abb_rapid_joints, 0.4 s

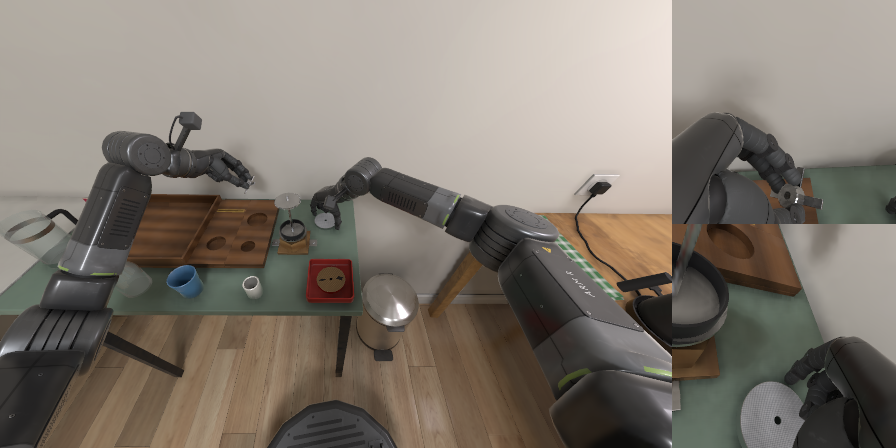R joints 83 26 -80 72 75 -52 2, 639 -62 14, 1 1 -100, 73 68 1, 53, tips 15 0 124, 15 93 126, 6 43 74, -10 40 66, -22 39 59. L joints 64 27 -27 84 54 -75 45, 656 144 161, 6 -61 -79, -100 -8 0, 14, tips 14 -32 125, 23 -60 125, 6 -62 126, -11 -43 56, -22 -42 51. Torso joints 212. Base. Camera 141 -12 499, 69 -12 -71, -15 -99 2
T_ROB_R: MoveAbsJ [82.9,25.6,-79.8,71.7,75.2,-51.8,2.5], vmax, fine, tool0;
T_ROB_R: g_MoveTo 52.8;
T_ROB_R: Set_thumb [14.9,0.3,124.5];
T_ROB_R: Set_index [14.9,93.1,125.6];
T_ROB_R: Set_middle [6.3,43.2,74.0];
T_ROB_R: Set_ring [-10.2,39.8,66.0];
T_ROB_R: Set_little [-21.7,38.8,59.4];
T_ROB_L: MoveAbsJ [64.2,26.9,-26.9,84.2,54.2,-75.1,45.1], vmax, fine, tool0;
T_ROB_L: g_MoveTo 13.9;
T_ROB_L: Set_thumb [13.8,-32.3,124.7];
T_ROB_L: Set_index [23.3,-60.2,125.0];
T_ROB_L: Set_middle [5.9,-62.2,125.6];
T_ROB_L: Set_ring [-10.6,-42.6,55.7];
T_ROB_L: Set_little [-22.0,-41.8,51.0];
Set_torso [211.9];
Set_base [0.0,0.0,0.0];

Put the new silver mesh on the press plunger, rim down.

T_ROB_R: MoveAbsJ [82.8,25.5,-79.8,71.5,75.2,-51.8,2.3], vmax, fine, tool0;
T_ROB_R: g_MoveTo 41.8;
T_ROB_R: Set_thumb [14.8,10.0,124.6];
T_ROB_R: Set_index [14.9,83.6,125.6];
T_ROB_R: Set_middle [6.3,43.2,74.8];
T_ROB_R: Set_ring [-10.3,39.9,66.6];
T_ROB_R: Set_little [-21.5,38.9,59.8];
T_ROB_L: g_MoveTo 0.4;
T_ROB_L: Set_thumb [14.8,-40.3,121.7];
T_ROB_L: Set_index [23.3,-58.2,124.0];
T_ROB_L: Set_middle [5.9,-58.1,123.4];
T_ROB_L: Set_ring [-10.6,-42.5,55.7];
T_ROB_L: Set_little [-22.0,-41.7,51.5];
Set_base [0.1,0.0,0.0];
